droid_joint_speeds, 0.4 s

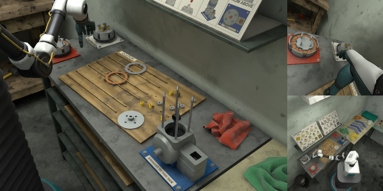R joints 24 9 94 16 -81 -9, 555 -265 117, 0 0 -100, 98 20 0, 96, tips 15 -18 119, 21 113 121, 4 113 122, -13 114 117, -28 111 98. Torso joints 449. Base. Camera -629 -804 759, 77 16 -61, 20 -98 0

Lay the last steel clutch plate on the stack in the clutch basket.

[-0.13, 0.22, -0.05, -0.22, 0.19, 0.66, 0.00, 0.000, 0.000, 0.000, 0.000, 0.000, 0.000, 0.000, 0.000, 0.000, 0.000, 0.000, 0.000, 0.000, 0.000, 0.000, 0.000, 0.000, 0.000, 0.000]
